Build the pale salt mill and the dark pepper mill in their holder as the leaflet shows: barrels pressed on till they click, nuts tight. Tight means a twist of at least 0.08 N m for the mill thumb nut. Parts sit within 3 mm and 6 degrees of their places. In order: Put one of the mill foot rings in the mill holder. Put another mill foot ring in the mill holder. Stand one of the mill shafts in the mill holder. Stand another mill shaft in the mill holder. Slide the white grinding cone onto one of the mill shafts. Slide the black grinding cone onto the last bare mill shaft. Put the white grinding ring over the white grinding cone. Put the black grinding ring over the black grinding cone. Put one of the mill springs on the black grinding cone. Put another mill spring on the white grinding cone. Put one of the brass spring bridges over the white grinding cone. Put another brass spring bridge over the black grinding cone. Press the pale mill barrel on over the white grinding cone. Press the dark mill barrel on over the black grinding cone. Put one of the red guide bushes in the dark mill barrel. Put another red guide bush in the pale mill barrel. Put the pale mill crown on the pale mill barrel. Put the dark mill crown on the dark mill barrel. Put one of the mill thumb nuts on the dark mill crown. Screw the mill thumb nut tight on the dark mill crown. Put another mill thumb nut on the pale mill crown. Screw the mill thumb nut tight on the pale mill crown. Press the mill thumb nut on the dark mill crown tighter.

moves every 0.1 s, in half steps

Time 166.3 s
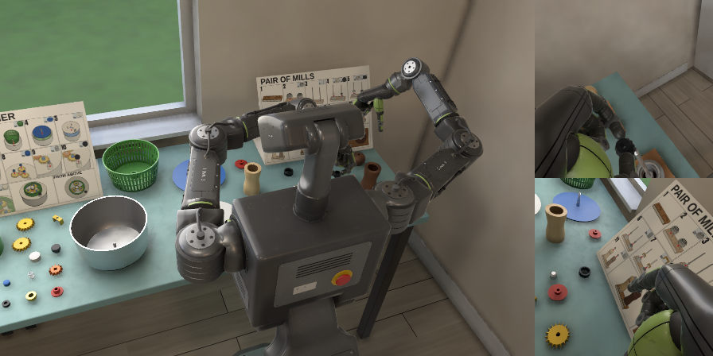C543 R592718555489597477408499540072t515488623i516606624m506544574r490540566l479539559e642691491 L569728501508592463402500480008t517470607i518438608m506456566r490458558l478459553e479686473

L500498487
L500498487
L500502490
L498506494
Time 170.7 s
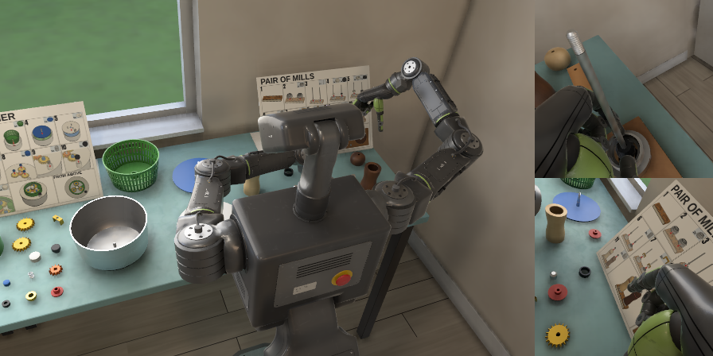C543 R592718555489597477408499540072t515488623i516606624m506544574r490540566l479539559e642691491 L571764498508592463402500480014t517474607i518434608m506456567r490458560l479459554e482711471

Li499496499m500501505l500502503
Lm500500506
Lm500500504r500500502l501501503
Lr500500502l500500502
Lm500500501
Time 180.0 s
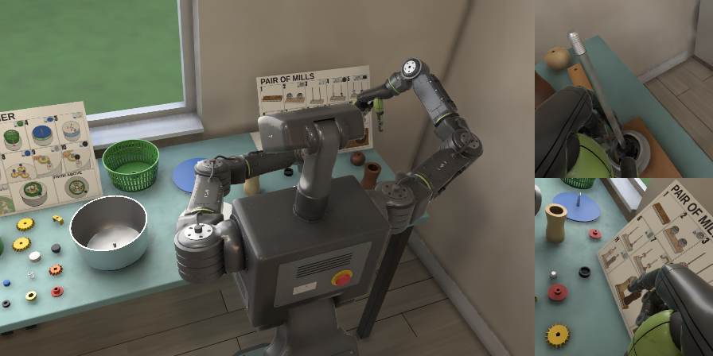C543 R592718555489597477408499540072t515488623i516606624m506544574r490540566l479539559e642691491 L571763498508592463402500480016t517475606i517431607m506457574r490460566l479461560e482711471

L498470501
L498458504
L498448504
L498442504
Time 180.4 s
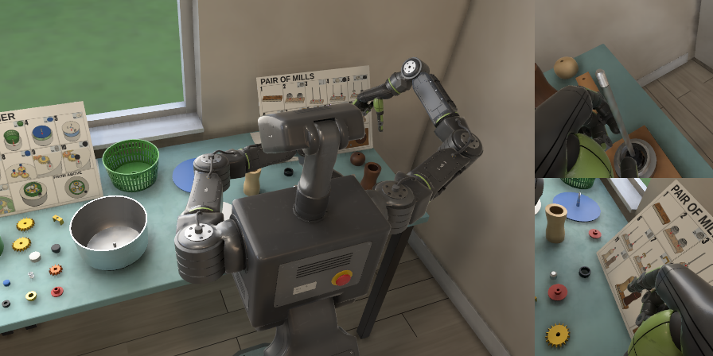C543 R592718555489597477408499540072t515488623i516606624m506544574r490540566l479539559e642691491 L571757499508592463402500480016t517475606i517431607m506457574r490460566l479461560e481707472

L498440504
L497438505e505460506
L497438505
L497440505
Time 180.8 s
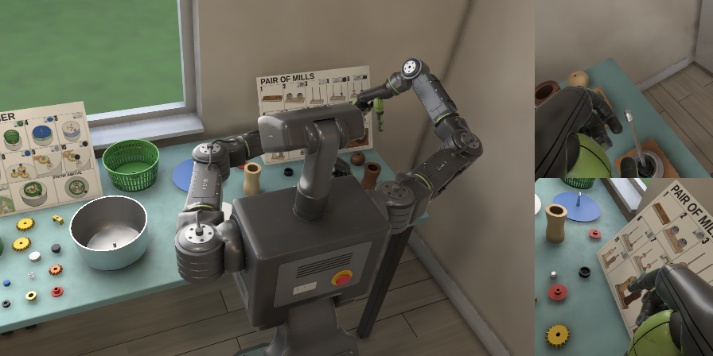C543 R592718555489597477408499540072t515488623i516606624m506544574r490540566l479539559e642691491 L571742501508593463402500480016t517475606i517431607m506457574r490460566l479461560e481699473

L498442504
L494442505
L479456506
L461474509t499506500i499494500e481478502
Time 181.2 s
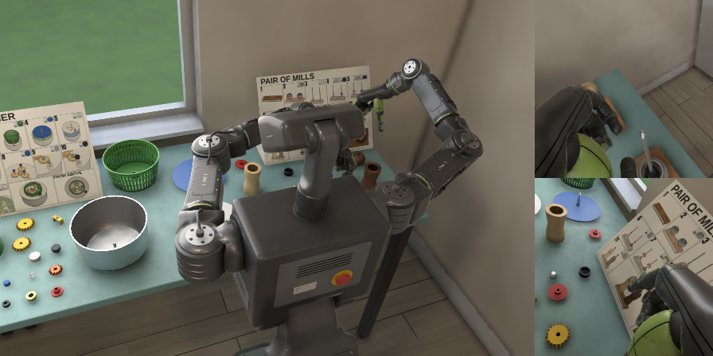C543 R592718555489597477408499540072t515488623i516606624m506544574r490540566l479539559e642691491 L569731503508593463402500480016t517475606i517431607m506457574r490460566l479461560e480694474

L436496510497500500500t498508500i499492500e459494497
L417516508e440512492
L402536500497500500500t500503500e426526488
L395546487497500500500e414530480
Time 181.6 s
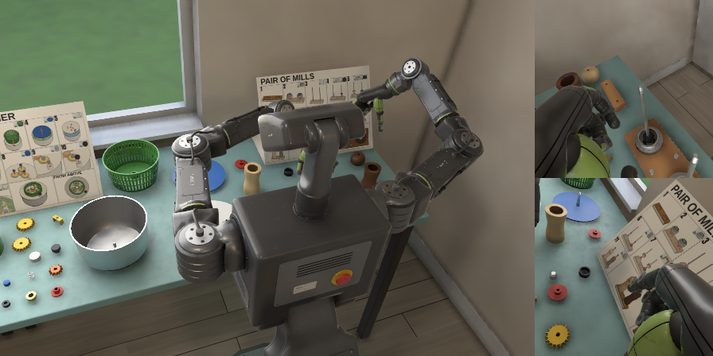C543 R592718555489597477408499540072t515488623i516606624m506544574r490540566l479539559e642690491 L552734504508592462402500480027t516482606i516424608m506457574r490460566l479461560e466695472

L396548471e411534472
L404550454497500500500e407532462
L417552433e415532458
L432554419497502500500e420532452
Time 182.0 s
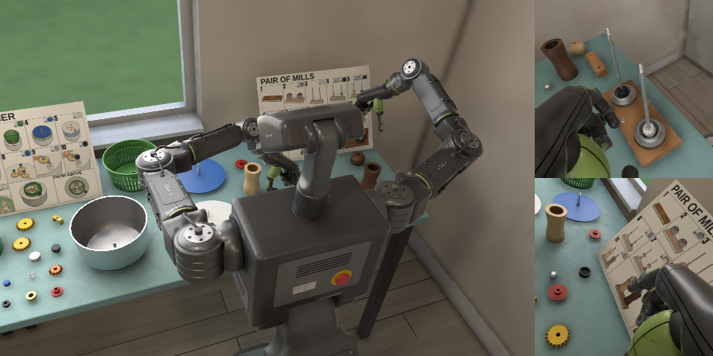C543 R592718555489597477408499540072t515488623i516606624m506544574r490540566l479539559e642691491 L532746495509591460402500479027t516482607i516423608m506457574r490460566l479461560e446702463

L445552410497502500500e429528450
L456554407497500500500e440526451
L471548416497500500500
L480538434497500500500
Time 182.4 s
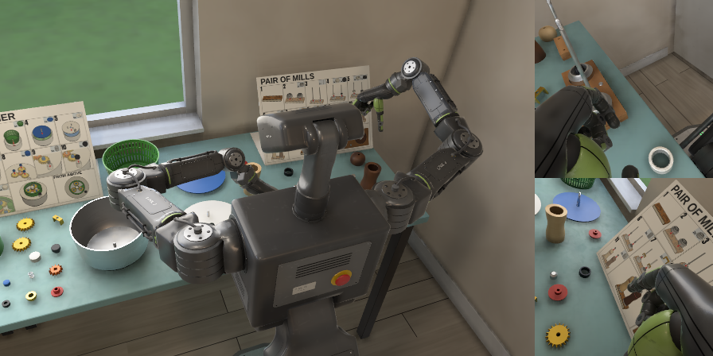C543 R592717555489597477408499540072t515488623i516606624m506544574r490540566l479539559e642691491 L522757476509591459402500479027t516482607i516423608m506457574r490460566l479461560e432708451

L489528458
L494518477
hold
L499500496
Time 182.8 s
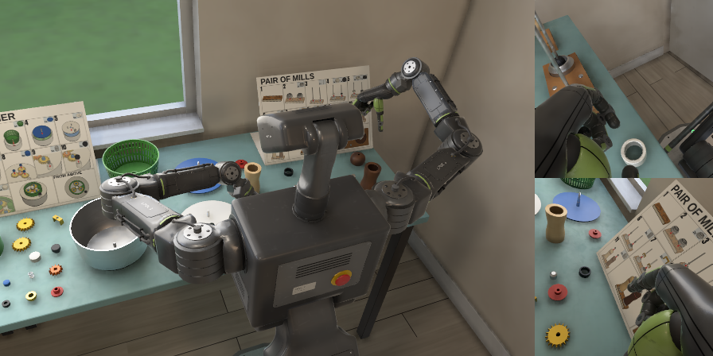C543 R592718555489597477408499540072t515488623i516606624m506544574r490540566l479539559e642691491 L521762470509590458402500479027t516482607i516423608m506457574r490460566l479461560e429710448

hold
hold
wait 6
L500502497
L505520491
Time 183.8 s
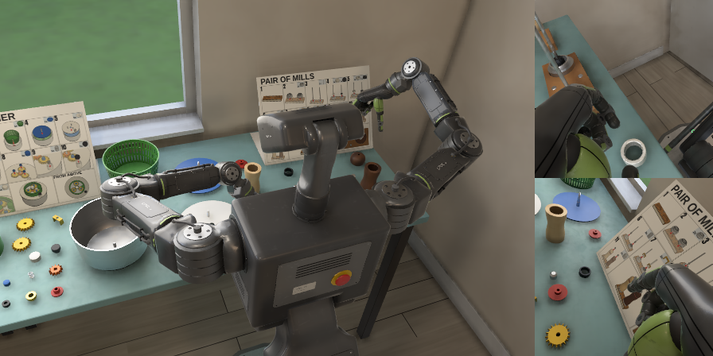C543 R592718555489597477408499540072t515488623i516606624m506544574r490540566l479539559e642691491 L521763470509590458402500479027t516482607i516423608m506457574r490460566l479461560e429710448

L511540486t500498500i500502500
L510542487m500500499
L504532492m500499500
L499516496t500498500i500502500m500500499
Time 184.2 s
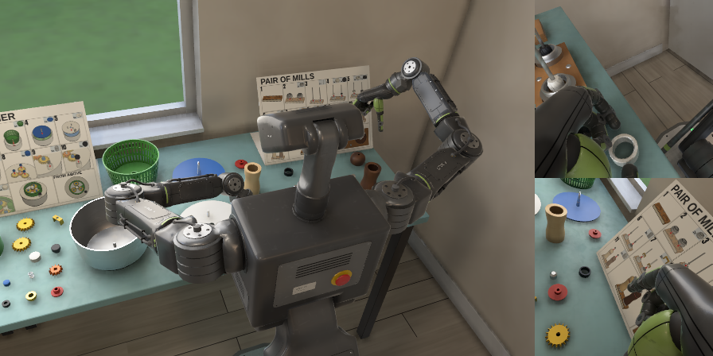C543 R592718555489597477408499540072t515488623i516606624m506544574r490540566l479539559e642691491 L523771468509590458402500479025t516481607i516425608m506456574r490460566l479461560e431715448

Lt500500499i500501500m500500501
Lt500501500
Lt501497500i501505500
hold
Li501505500
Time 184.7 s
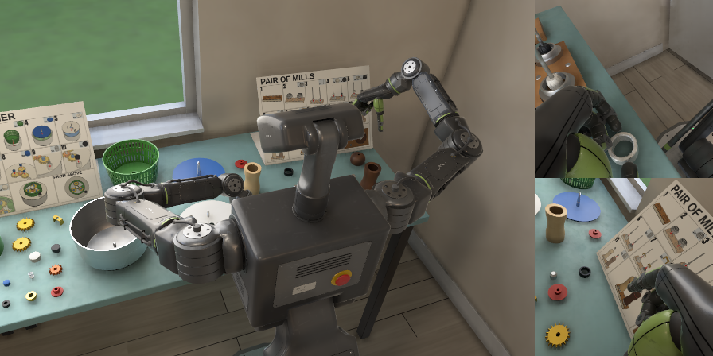C543 R592718555489597477408499540072t515488623i516606624m506544574r490540566l479539559e642691491 L523771468509590458402500479020t517479606i517430608m506457575r490460566l479461560e431715448

Lt500498500i500505500
Lt500497500i500505500
Lt500497500i500502500
Lt500500499i500501499m500500499
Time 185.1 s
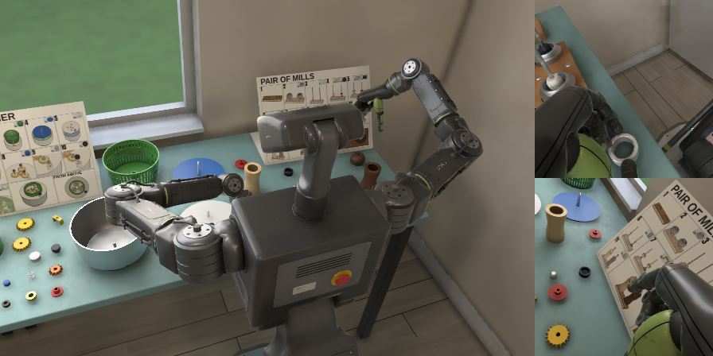C543 R592718555489597477408499540072t515488623i516606624m506544574r490540566l479539559e642691491 L523771468509590458402500479016t517476607i517433608m506457575r490460566l479461560e431715448

Lt500498499i501503498m500500497r500500498l500499498
Lt500495498i501506497r500500497l501500497
Lm500500497
Lt500494498i501507498m500500497r500500497l501499497
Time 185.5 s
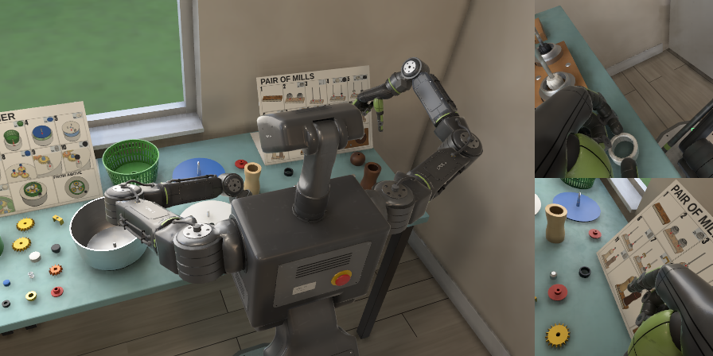C543 R592718555489597477408499540072t515488623i516606624m506544574r490540566l479539559e642691491 L523771468509590458402500479016t517476606i517433607m506456571r490460563l479461557e431715448

Lt500496498i501506498m500500497r500500497l501500497
Lt500498499i501505499m500500497
Lt499499499i500504499m500500497r500500497l500500498
Lm500500497r500499498
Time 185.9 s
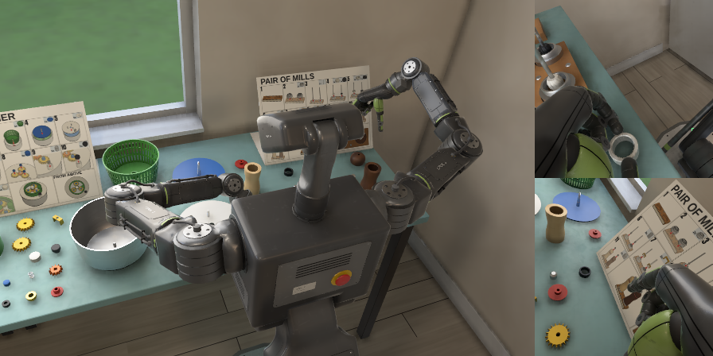C543 R592718555489597477408499540072t515488623i516606624m506544574r490540566l479539559e642691491 L523771468509590458402500479016t518475607i517433608m506456567r490460560l479460554e431715448

hold
Ll500499500
L500500497
hold
L500500500t500498499i501505498
Lm500499500r499499500
